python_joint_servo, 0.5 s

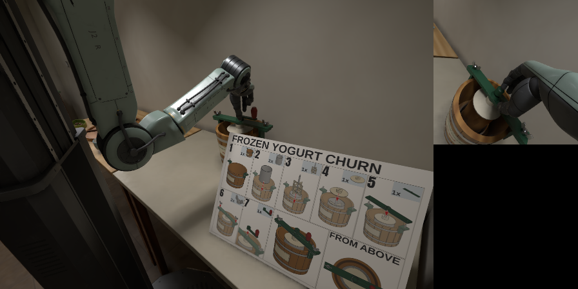R joints -22 -9 121 33 -68 -37, 435 280 236, 14 27 -95, 49 82 30, 35, tips 19 29 149, 31 84 150, 8 83 150, -13 48 79. Torso joints 816. Base. Camera 154 -448 505, 20 86 -46, 96 -28 -10
arm.servo_j([-0.377, -0.158, 2.116, 0.572, -1.190, -0.646])
arm.gripper.move(0.035)
arm.move_thumb(0.019, 0.029, 0.149)
arm.move_index(0.031, 0.084, 0.150)
arm.move_middle(0.008, 0.083, 0.150)
arm.move_ring(-0.013, 0.048, 0.079)
torso.move(0.816)
base.move(0.000, 0.000, 0.000)

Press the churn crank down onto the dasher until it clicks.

arm.servo_j([-0.380, -0.064, 2.237, 0.485, -1.444, -0.528])
arm.gripper.move(0.058)
arm.move_thumb(0.019, 0.016, 0.149)
arm.move_index(0.030, 0.097, 0.150)
arm.move_middle(0.008, 0.095, 0.150)
arm.move_ring(-0.013, 0.049, 0.079)
